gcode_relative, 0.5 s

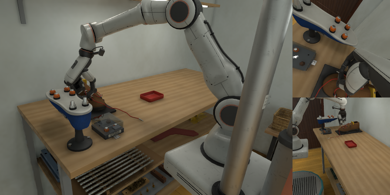R 600 310 82, 1 -34 -94, 9 94 -34, 0, tips 24 55 155, 27 76 157, 9 63 93, -14 60 83, -31 58 75. Base. Camera -253 597 445, 75 -55 -37, -58 -82 4

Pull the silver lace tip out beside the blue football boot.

G91 G1 X-3.4 Y0.5 Z-0.6
M100 (middle) -0.1 -0.7 2.2
M100 (ring) -0.1 -0.7 2.4
M100 (little) -0.4 -1.0 2.1
